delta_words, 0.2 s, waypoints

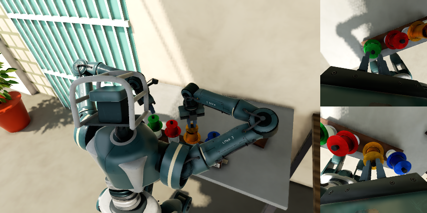R 62 744 660, 1 100 0, 99 -1 11, 14. L -136 712 762, 16 98 8, 49 0 -87, 23. Base. Camera 964, -9 67 74, 99 13 0

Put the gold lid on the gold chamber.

R left 1 down 10 away 1 tipaway 0 close 5 L right 0 tipaway 0 B500500500
